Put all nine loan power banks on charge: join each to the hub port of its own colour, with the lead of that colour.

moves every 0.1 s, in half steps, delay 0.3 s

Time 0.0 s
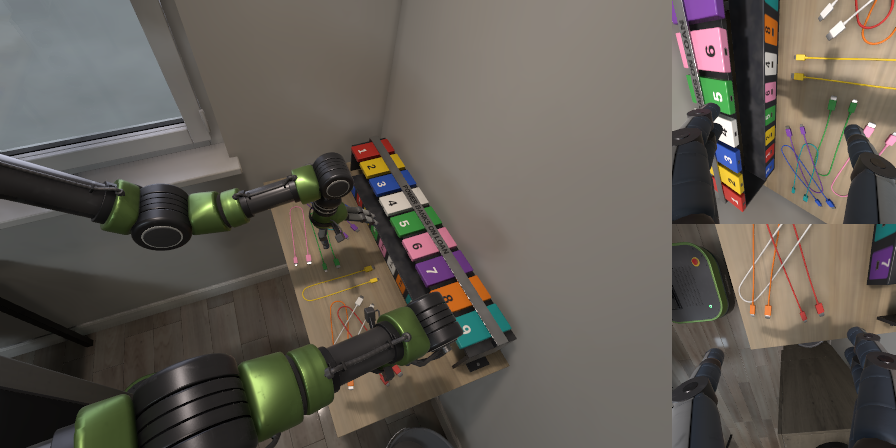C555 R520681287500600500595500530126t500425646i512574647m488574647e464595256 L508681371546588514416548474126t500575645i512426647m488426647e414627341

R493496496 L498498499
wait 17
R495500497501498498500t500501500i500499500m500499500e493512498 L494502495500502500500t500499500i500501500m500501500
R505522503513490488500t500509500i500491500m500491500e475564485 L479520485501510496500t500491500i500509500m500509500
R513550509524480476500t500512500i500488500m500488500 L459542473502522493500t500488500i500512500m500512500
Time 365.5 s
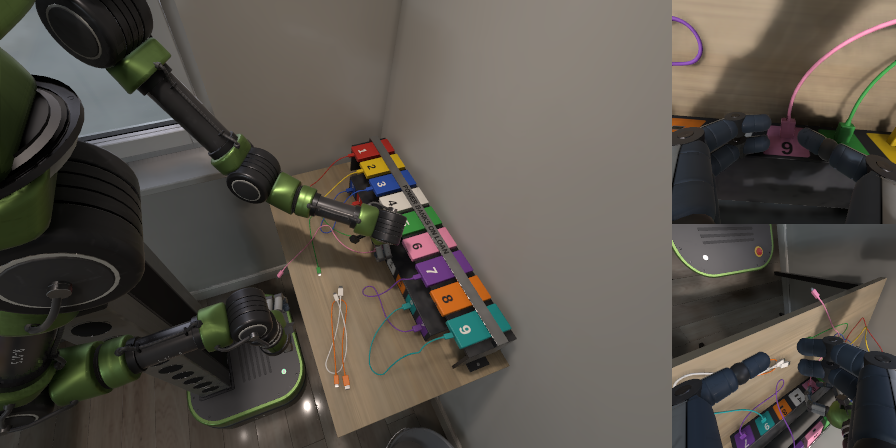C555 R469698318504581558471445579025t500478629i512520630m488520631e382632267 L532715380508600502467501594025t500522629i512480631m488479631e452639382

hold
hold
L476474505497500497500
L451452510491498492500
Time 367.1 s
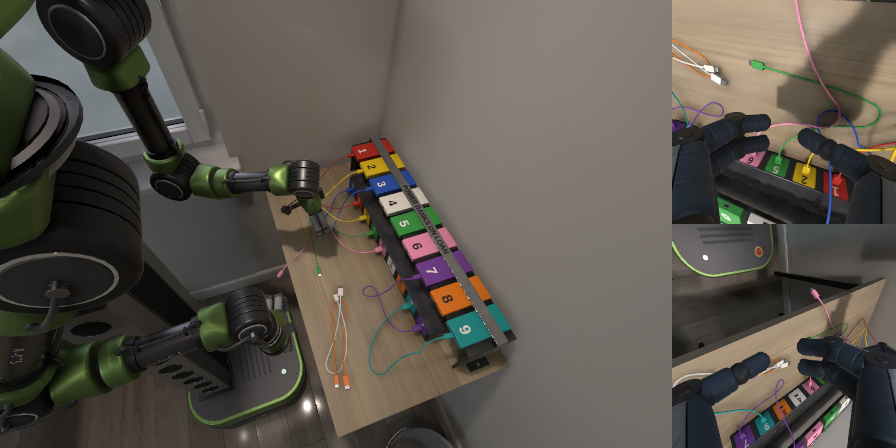C555 R469698319504581558471445579025t500478629i512520630m488520631e382632267 L482701389526594476467532589025t500522629i512479631m488479631e389654396

L375492520481498487500
L377492513483498486500
L386494502484498488500
L402496493486498489500
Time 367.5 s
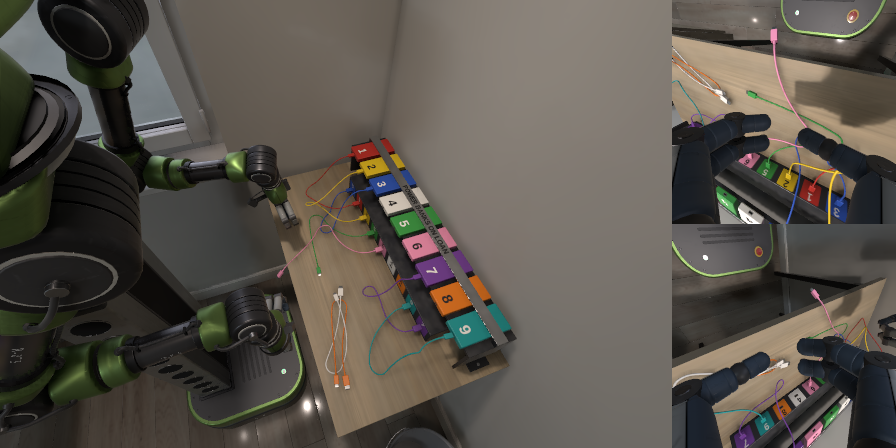C555 R468698319505581558471445579025t500478629i512520630m488520631e382632267 L460699393534588466469545584025t500522629i512479631m488479631e360646393

L437498491
hold
L494500500
hold
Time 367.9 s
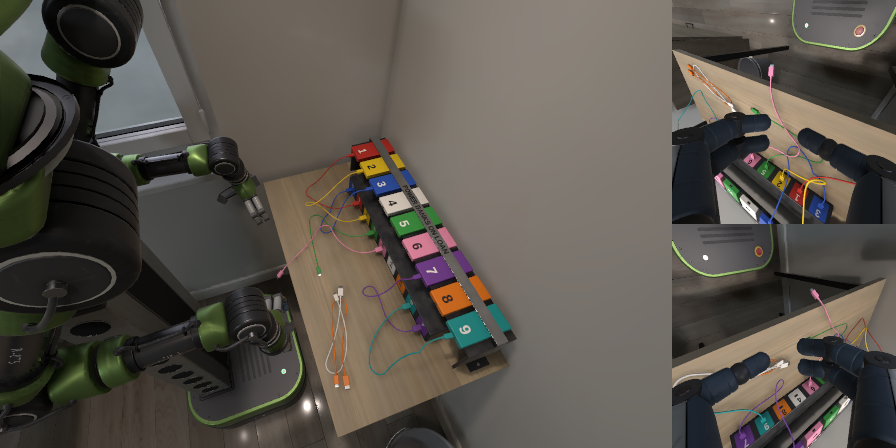C555 R468698318505581558471445579025t500478629i512520630m488520631e382632267 L442698392540582460471553579025t500522629i512479631m488479631e342633379

hold
hold
hold
R500496500 L500496500
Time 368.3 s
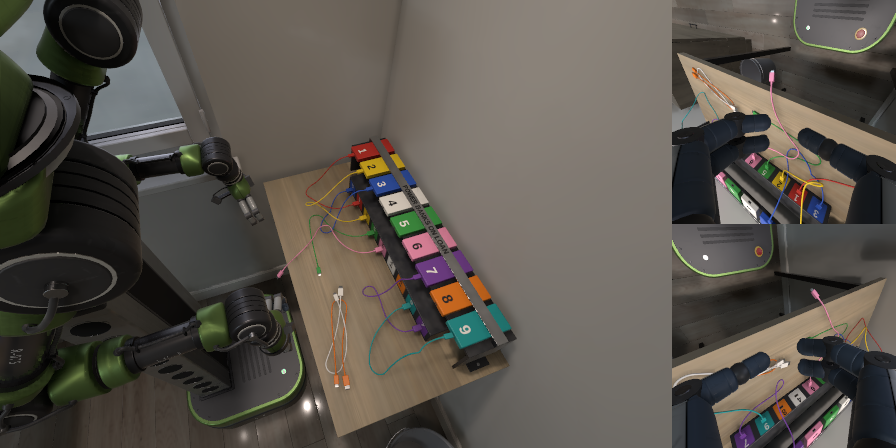C555 R468698319505581558471445579025t500478629i512520630m488520631e382632267 L441698392541582459471554579025t500522629i512479631m488479631e341632378

R500482500e501484498 L500484500e501484496
R500468500e501468498 L502468499e501466496
R502458499e502456499 L502458499e501456498
R502464499e502462499 L502464499e501460498
L500480500500500500500
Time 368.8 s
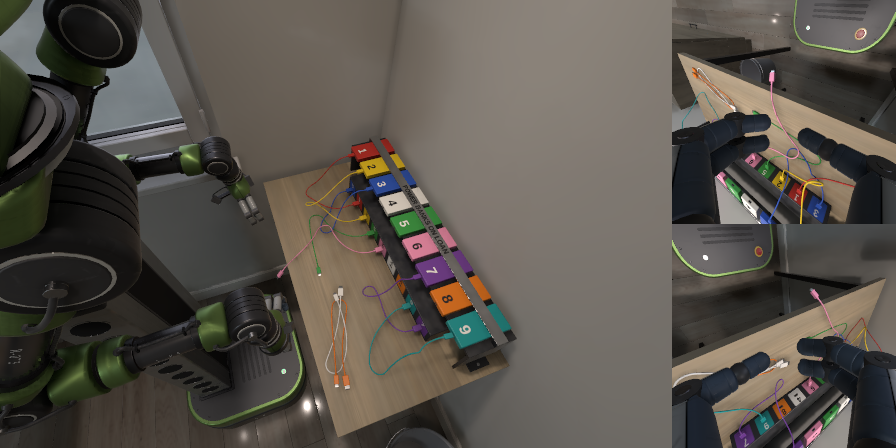C555 R468696318505581558471445579025t500478629i512520630m488520631e382630267 L441696392541582459471554579025t500522629i512479631m488479631e341630378

L500492500
hold
hold
hold
